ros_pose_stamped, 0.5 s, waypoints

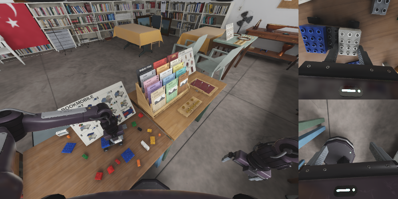R 237 -451 104, -1 0 -100, -63 -77 0, 110. L 411 212 49, 0 0 -100, 38 -92 0, 49. Base. Head 0 46. Camera 135 -1 717, 70 0 -72, 0 -100 0
right_pose: {position: {x: 0.2369, y: -0.4507, z: 0.1040}, orientation: {x: -0.942, y: 0.336, z: 0.003, w: 0.001}}
right_gripper: {position: 0.1100}
left_pose: {position: {x: 0.4106, y: 0.2121, z: 0.0492}, orientation: {x: -0.981, y: -0.196, z: 0.002, w: 0.002}}
left_gripper: {position: 0.0487}
base: {forward: 0.0000, left: 0.0000, turn_left: 0.000}
head: {pan: -0.001, tilt: 0.798}

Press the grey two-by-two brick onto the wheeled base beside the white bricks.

right_pose: {position: {x: 0.2367, y: -0.4508, z: 0.1038}, orientation: {x: -0.942, y: 0.337, z: 0.003, w: 0.001}}
left_pose: {position: {x: 0.4112, y: 0.2120, z: 0.0605}, orientation: {x: -0.981, y: -0.196, z: 0.001, w: 0.003}}
left_gripper: {position: 0.0564}
base: {forward: -0.0001, left: -0.0001, turn_left: 0.000}
head: {pan: 0.001, tilt: 0.800}
